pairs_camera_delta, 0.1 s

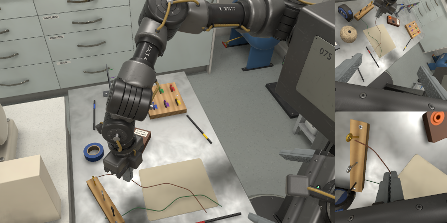R -109 176 846, 0 72 70, 50 -61 62, 2. L 175 124 512, -37 5 93, 52 -82 25, 110. Camera 1665, 0 -72 -70

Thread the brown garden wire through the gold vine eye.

R: position x=-2 y=+1 z=-1 rotation rx=+0.0 ry=+0.0 rz=+0.1 grip=+2 | L: position x=+0 y=+0 z=+0
